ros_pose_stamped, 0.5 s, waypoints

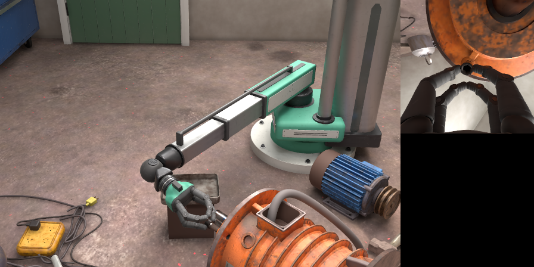R 399 892 301, -72 67 -17, -69 -67 27, 17, tips 19 -17 146, 18 17 146, -18 4 144, -18 -7 144. Camera 349 1907 1184, 6 -86 -51, -100 -6 -1
pose: {position: {x: 0.3990, y: 0.8917, z: 0.3012}, orientation: {x: -0.666, y: 0.377, z: 0.626, w: 0.152}}
gripper: {position: 0.0174}
thumb: {thumb_x: 0.0185, thumb_y: -0.0169, thumb_z: 0.1461}
index: {index_x: 0.0184, index_y: 0.0165, index_z: 0.1458}
middle: {middle_x: -0.0184, middle_y: 0.0044, middle_z: 0.1438}
ring: {ring_x: -0.0184, ring_y: -0.0068, ring_z: 0.1439}

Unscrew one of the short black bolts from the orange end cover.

pose: {position: {x: 0.3981, y: 0.8927, z: 0.3002}, orientation: {x: -0.666, y: 0.376, z: 0.626, w: 0.155}}
gripper: {position: 0.0304}
thumb: {thumb_x: 0.0184, thumb_y: -0.0224, thumb_z: 0.1461}
index: {index_x: 0.0184, index_y: 0.0246, index_z: 0.1460}
middle: {middle_x: -0.0184, middle_y: 0.0195, middle_z: 0.1459}
ring: {ring_x: -0.0184, ring_y: -0.0200, ring_z: 0.1459}
